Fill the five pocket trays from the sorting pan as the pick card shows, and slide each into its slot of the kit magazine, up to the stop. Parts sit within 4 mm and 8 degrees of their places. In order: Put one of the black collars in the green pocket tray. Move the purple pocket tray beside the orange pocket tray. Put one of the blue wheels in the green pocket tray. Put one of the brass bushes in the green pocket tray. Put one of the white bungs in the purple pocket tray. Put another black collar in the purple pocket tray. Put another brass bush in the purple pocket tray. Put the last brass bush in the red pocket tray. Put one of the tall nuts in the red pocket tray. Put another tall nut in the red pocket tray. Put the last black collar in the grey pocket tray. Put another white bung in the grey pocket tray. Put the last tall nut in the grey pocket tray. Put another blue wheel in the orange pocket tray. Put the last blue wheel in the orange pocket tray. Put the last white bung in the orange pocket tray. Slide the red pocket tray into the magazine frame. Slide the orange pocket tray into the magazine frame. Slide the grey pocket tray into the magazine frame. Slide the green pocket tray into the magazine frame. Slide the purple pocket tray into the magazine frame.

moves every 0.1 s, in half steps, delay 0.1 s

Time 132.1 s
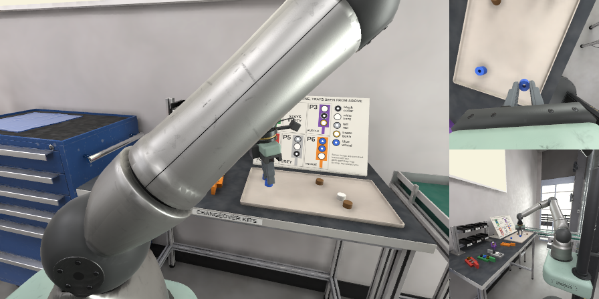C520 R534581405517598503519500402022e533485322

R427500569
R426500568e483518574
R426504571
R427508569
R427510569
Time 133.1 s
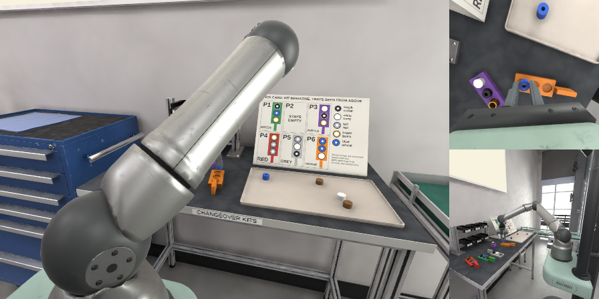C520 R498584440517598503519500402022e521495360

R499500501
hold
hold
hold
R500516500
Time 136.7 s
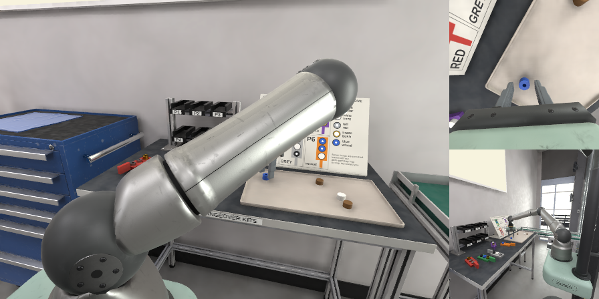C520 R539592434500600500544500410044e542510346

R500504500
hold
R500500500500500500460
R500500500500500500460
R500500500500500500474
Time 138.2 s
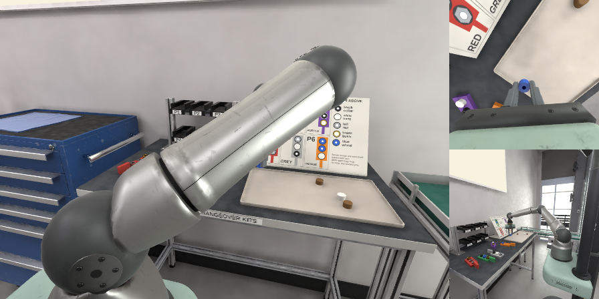C520 R534582433500600500551500414023e540505345

R489500500500496500500
R470500500500490500500
R449500499500484500500
R429502497500476500500
R415504497499472501500e489496515
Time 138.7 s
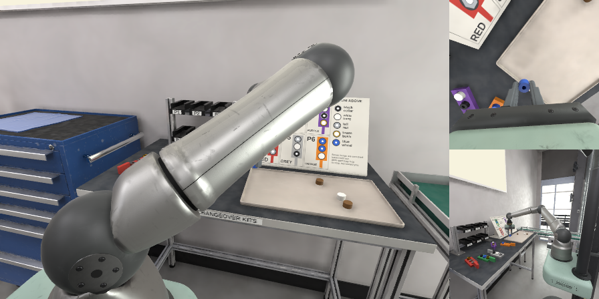C520 R527582433500600500557500418023e539504345

R411506499499470501500e489500520
R414510499500470500500e488500522
R415510497500472500500e485500525
R429510497500476500500
R449508499500484500500
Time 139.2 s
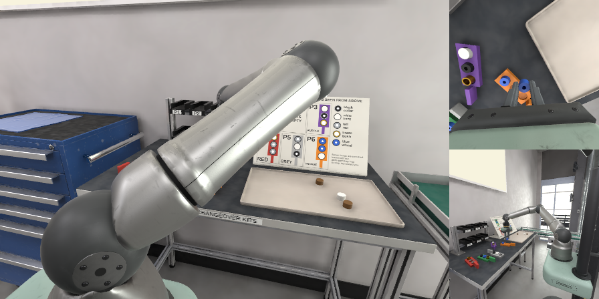C520 R504584433500600500577500437023e535503351

R470506500499490501500
R486504500
R496500499501498501500
hold
hold
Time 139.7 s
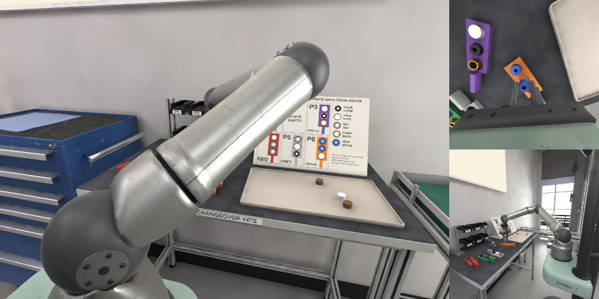C520 R496585432500600500583500444023e534503353

hold
hold
R501520501
R501538501
R500534500
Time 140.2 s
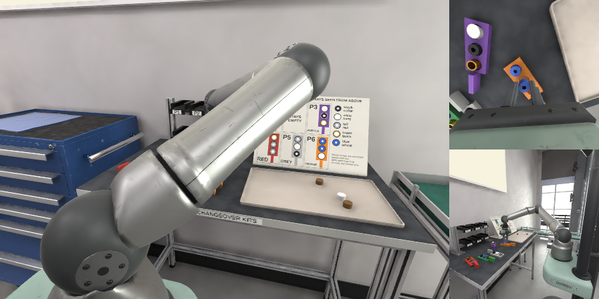C520 R496589432500600500583500444023e534505354

R500518500
R500510500
R500506500499500499514
R500502500500500500513
hold
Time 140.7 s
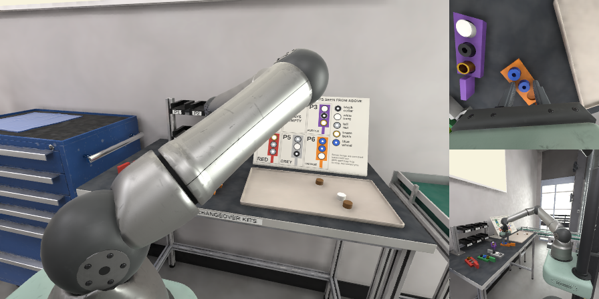C520 R496592432500600500583500444037e534506355

hold
R500494500
R501474499e498492493
R511452497501502499500e499482483
R542450487505504494500e508472459
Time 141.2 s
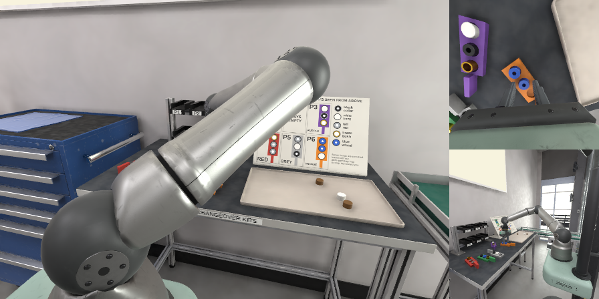C520 R496588432500600500583500444036e534505354

R574460476510506493500e518470437
R594478470512506492500e524476427
R602492470512508490509e524484427
R604500468512508490500
R604500468512508490500
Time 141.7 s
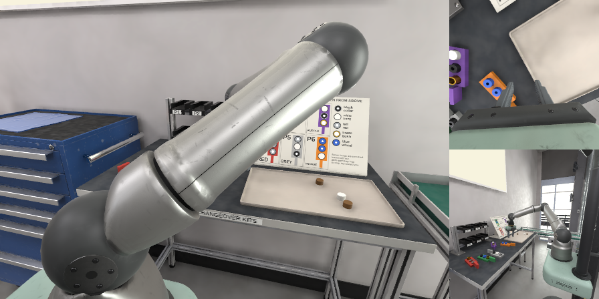C520 R519581425508599510579500439045e539499338

R604500468512508490500e516492433
R604500468514508488500e516498436
R604500468514508488500e513500439
R602500467512508490500e511500442
R604502468511508488500e509502446
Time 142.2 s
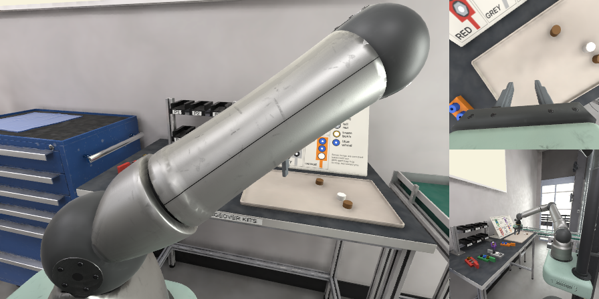C520 R548581416519596521574500433045e544497320

R604502468512508487500e508506450
R602502470512508487500e508508453
R602504467511510488500e510512457
R601510468511508488500e510516463
R597512470511508488500e510518466
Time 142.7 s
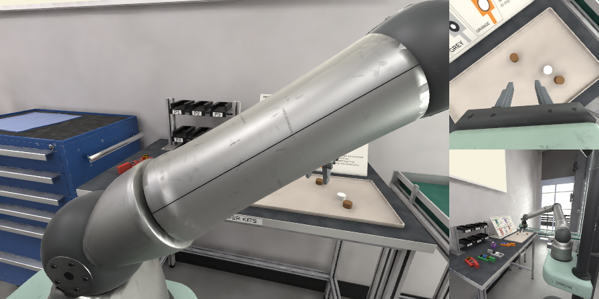C520 R576582407532590529569500427045e546499306

R580510476510506490500
R555508483507504493500
R528504491
hold
R499500501501500499500
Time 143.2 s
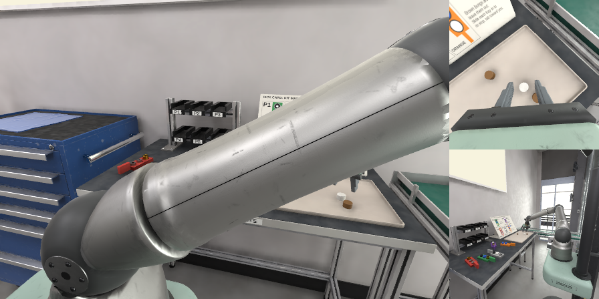C520 R592584402538586533566500425045e548503300

R499500501
hold
R500504500
R500522503
R500538506
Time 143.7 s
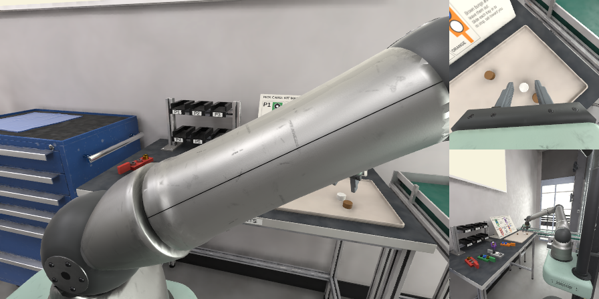C520 R592585403539586534566500425045e548503300

R499534504e512520508
R500520500
R501510499
R500506500
hold
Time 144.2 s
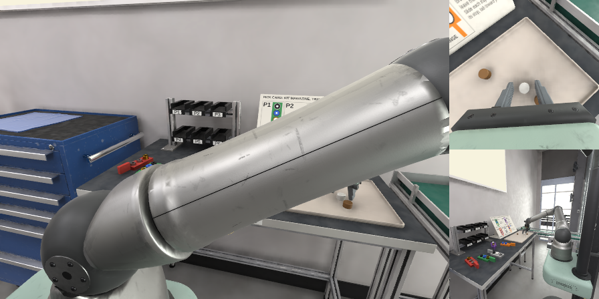C520 R592592403539586534566500425045e550506302

hold
R500500500500500500460
R500500500500500500460
R500500500500500500461
hold
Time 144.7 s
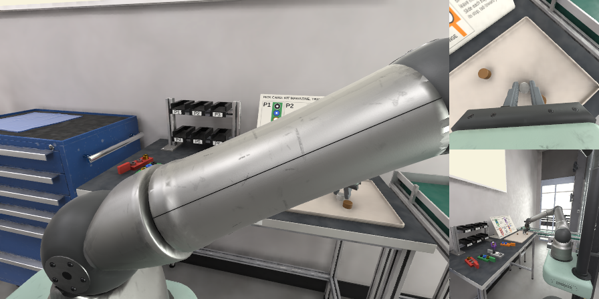C520 R592592403539586534566500425022e550507302

R500496500
R497476500
R493456502500496500500
R479448505500490500500
R468452508500486500500e487480485
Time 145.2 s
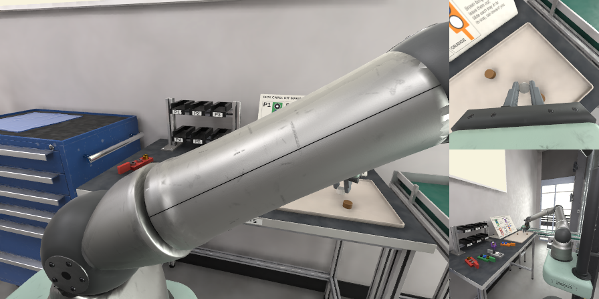C520 R591585404538586535568500426022e549504301

R476472505e494492489
R493492502
hold
hold
R475500507500496500500
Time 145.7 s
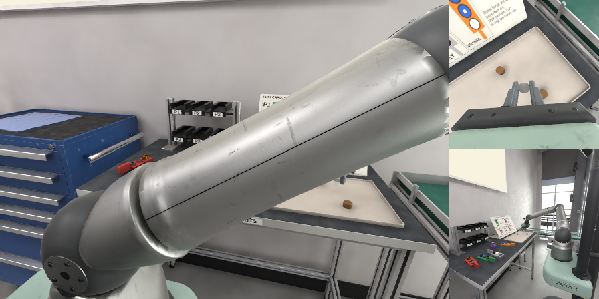C520 R587580405536586537571500430022e547501299

R448500512500492500500
R423500518500490500500e489480509
R407500520499490501500e488480513
R399500523499488501500e485478519
R396500523500486500500e485478522
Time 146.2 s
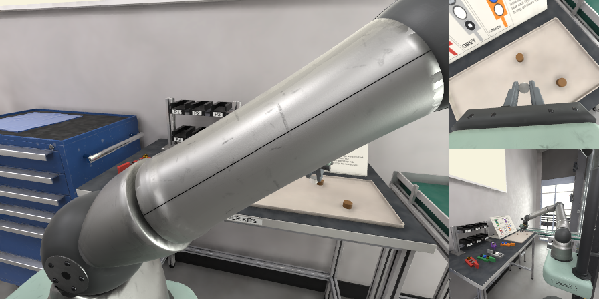C520 R565580409533586540577500437022e544496302

R396500523500488500500e487480526
R396500523500488500500e485482530
R399500523500486500500e486482533
R399500523499486501500e487486537
R399500523499488501500e487488543
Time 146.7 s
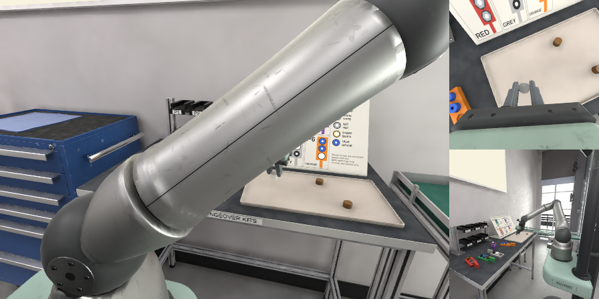C520 R540580415528586543584499446022e540491309

R396502523500488500500e486490547
R396504523501488501500e486492550
R399508523501488501500e485496554
R400510522500486500500e485498560
R404512520500488500500e484502561
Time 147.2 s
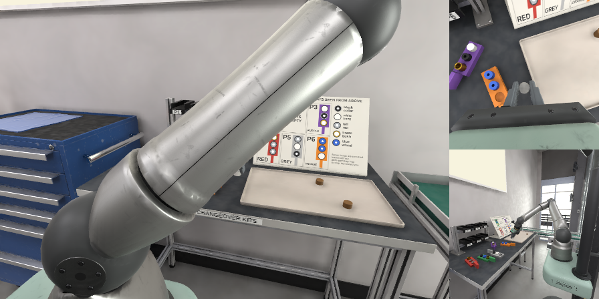C520 R508582422522586547590500457022e535488326

R424512517499490501500e488506551
R450508513
R475504507500496500500
R489502503
hold
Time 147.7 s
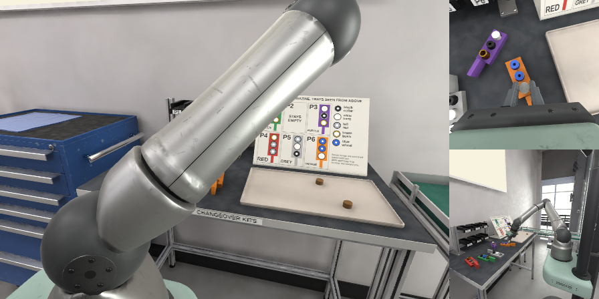C520 R496584425520586547593500462022e533489335

R500500500
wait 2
R500520500
R501536499
R500532500
R499520499
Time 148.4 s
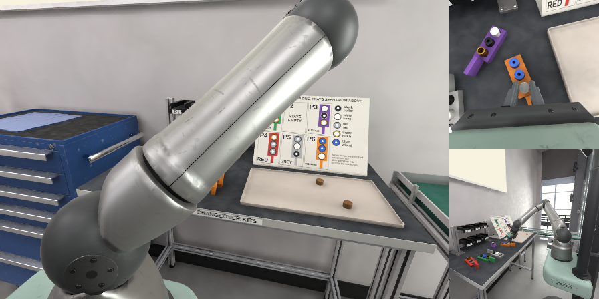C520 R496588425519586548593500462022e534491337

R500510500
R501504499500500500515
R500502500500500500513
Re506506500
R500500500
